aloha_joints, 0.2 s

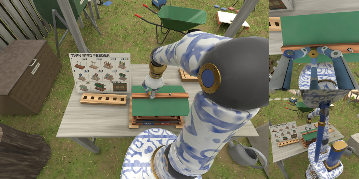R joints -6 6 4 125 1 49 132, 394 59 1036, 0 2 -100, -55 -84 -2, 21, tips 0 -20 146, 15 7 146, -17 9 146. Torso joints 578. Base. Head 0 54. Camera 13 151 1593, 59 0 -81, 0 -100 0
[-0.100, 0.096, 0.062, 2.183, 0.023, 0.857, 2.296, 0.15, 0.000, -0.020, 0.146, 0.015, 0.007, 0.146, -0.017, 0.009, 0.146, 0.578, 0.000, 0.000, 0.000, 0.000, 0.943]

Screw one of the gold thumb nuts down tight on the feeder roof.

[-0.126, 0.087, 0.037, 2.191, 0.022, 0.850, 2.664, 0.04, 0.000, -0.005, 0.139, 0.002, -0.004, 0.138, -0.003, -0.001, 0.139, 0.578, 0.000, 0.000, 0.000, 0.002, 0.943]
